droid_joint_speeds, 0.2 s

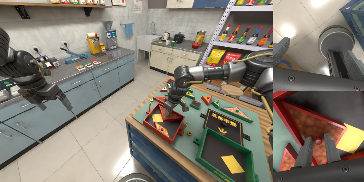R joints 104 28 -116 109 -69 6 -52, 499 -214 61, 0 0 -100, -64 77 0, 24. L joints 145 52 -127 129 -78 29 159, 393 365 243, 0 0 -100, 0 -100 0, 110. Torso joints 749. Base. Camera 134 0 572, 75 0 -66, 0 -100 0

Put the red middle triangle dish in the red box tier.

[0.11, 0.08, 0.06, 0.10, -0.04, 0.05, 0.03, 0.79, 0.01, 0.00, 0.00, 0.01, 0.00, 0.00, 0.01, 0.00, 0.000, 0.000, 0.000, 0.00]
